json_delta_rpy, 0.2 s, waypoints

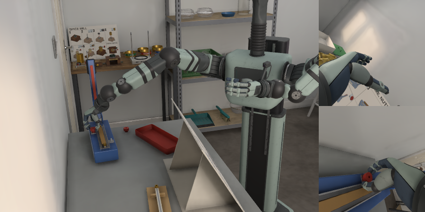R 569 -545 81, 0 -1 -100, 1 -100 1, 32, tips 13 17 104, 20 61 105, 5 62 105, -8 34 55. L 486 49 355, 37 -91 17, -92 -39 -10, 81, tips 13 10 103, 18 -89 104, 3 -89 105, -11 -90 102. Base. Camera 1606 509 755, -77 -52 -37, -54 84 -4

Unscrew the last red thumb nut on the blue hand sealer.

{"right": {"position": {"x": -0.1, "y": 0.0, "z": 0.1}, "rotation": {"roll": 0.0, "pitch": 0.1, "yaw": -0.5}, "thumb": {"thumb_x": 0.2, "thumb_y": 0.1, "thumb_z": 0.0}, "index": {"index_x": 0.0, "index_y": 0.1, "index_z": 0.0}, "middle": {"middle_x": 0.0, "middle_y": 0.1, "middle_z": 0.0}, "ring": {"ring_x": 0.0, "ring_y": 0.0, "ring_z": 0.6}}, "left": {"position": {"x": -0.5, "y": 0.0, "z": 0.3}}}
